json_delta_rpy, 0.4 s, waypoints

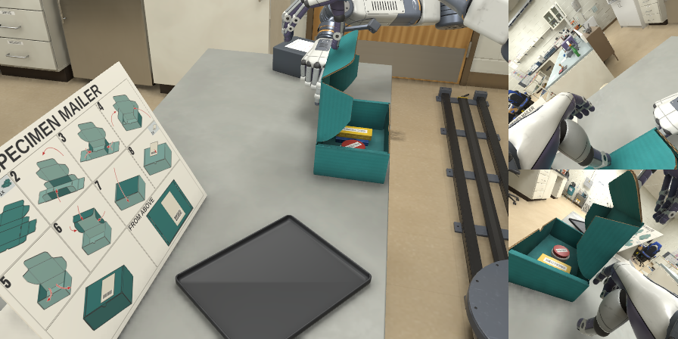R 695 -97 843, 1 26 -97, 29 92 25, 45, tips 15 5 124, 15 88 125, 7 43 74, -10 40 66, -21 39 59. L 729 19 1029, 14 -1 -99, -99 9 -14, 79, tips 15 0 125, 21 -94 126, 4 -94 125, -13 -94 122, -28 -95 107. Base. Camera 715 996 1374, 11 -81 -57, -99 -14 0

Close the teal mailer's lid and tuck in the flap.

{"right": {"position": {"x": -0.3, "y": 0.1, "z": 0.5}, "thumb": {"thumb_x": 0.0, "thumb_y": -0.3, "thumb_z": 0.0}, "index": {"index_x": 0.0, "index_y": 0.2, "index_z": 0.0}, "middle": {"middle_x": 0.0, "middle_y": 0.0, "middle_z": 0.1}, "little": {"little_x": 0.2, "little_y": 0.0, "little_z": 0.1}}, "left": {"position": {"x": -53.5, "y": 5.3, "z": -26.2}, "rotation": {"roll": 0.2, "pitch": 2.9, "yaw": 0.0}, "thumb": {"thumb_x": 0.1, "thumb_y": -0.7, "thumb_z": 0.0}, "index": {"index_x": 0.0, "index_y": -0.2, "index_z": 0.0}, "middle": {"middle_x": 0.0, "middle_y": 0.3, "middle_z": 0.0}, "ring": {"ring_x": 0.0, "ring_y": 0.3, "ring_z": 0.0}, "little": {"little_x": 0.1, "little_y": -0.1, "little_z": 0.0}}, "base": {"forward": 0.1, "left": 0.0, "turn_left": 0.0}}
